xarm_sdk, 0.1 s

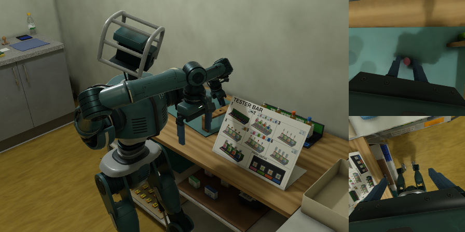R 414 -50 446, 0 0 -100, 0 -100 0, 110. L -140 760 28, 12 31 -94, 93 -37 0, 32. Base. Camera 1092 -744 1073, -64 58 -50, 68 73 -4
right.set_servo_cartesian([413.5, -49.6, 445.7, -180.0, 0.0, 0.0])
right.set_gripper_position(850)
left.set_servo_cartesian([-139.9, 759.8, 28.3, -179.9, -19.7, 68.2])
left.set_gripper_position(247)
base.move(0.0, 0.0, 0.0)

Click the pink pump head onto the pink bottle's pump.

right.set_servo_cartesian([413.5, -49.5, 445.6, -180.0, 0.0, 0.0])
left.set_servo_cartesian([-139.6, 760.8, 26.4, -179.9, -19.8, 68.2])
